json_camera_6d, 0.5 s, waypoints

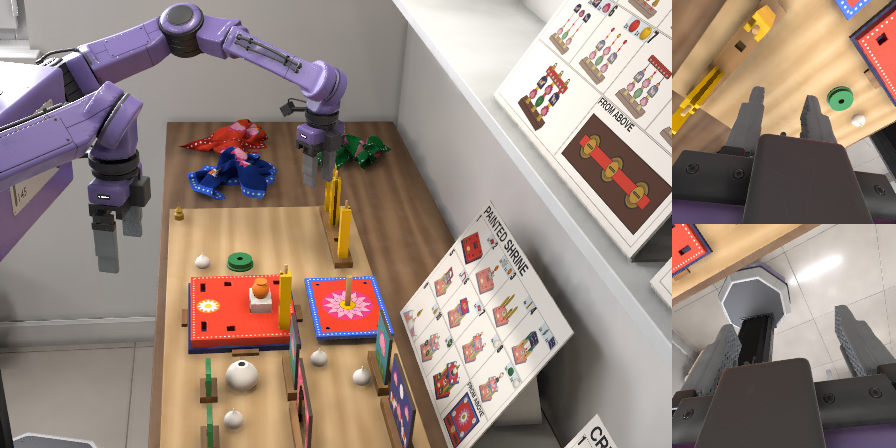R -321 32 1261, -6 87 50, -12 49 -86, 94. L -37 -98 1781, -6 87 49, -71 30 -63, 38. Base. Camera 1012, 6 -87 -50
{"right": {"position": [-0.321, 0.032, 1.261], "rotation": [0.991, 0.110, -0.074, -0.119, 0.488, -0.865], "gripper": 0.094}, "left": {"position": [-0.037, -0.098, 1.781], "rotation": [0.699, 0.387, -0.602, -0.713, 0.305, -0.632], "gripper": 0.038}, "base": [0.000, 0.000, 0.000]}

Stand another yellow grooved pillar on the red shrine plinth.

{"right": {"position": [-0.321, 0.032, 1.261], "rotation": [0.991, 0.110, -0.074, -0.118, 0.487, -0.865], "gripper": 0.094}, "left": {"position": [-0.006, -0.171, 1.966], "rotation": [0.151, 0.498, -0.854, -0.987, 0.022, -0.162], "gripper": 0.039}, "base": [0.000, 0.000, 0.000]}
